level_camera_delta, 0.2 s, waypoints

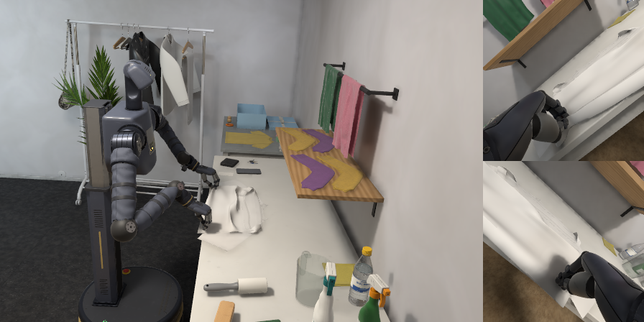R -113 916 1608, 10 99 1, 99 -10 11, 0, tips 15 52 123, 23 52 126, 5 48 125, -13 48 122, -27 50 109. L -98 910 2009, 35 94 -4, -93 35 9, 0, tips 16 -50 120, 21 -61 126, 4 -57 125, -12 -52 122, -27 -53 109. Base. Camera 1042, 2 35 94, 100 -6 0

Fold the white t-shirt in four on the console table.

R498501500500500502500t500487501i499502499m499507500r500508500l499507500 L501501500500500500500t505471481i499529487m500513494r500501500l500499500
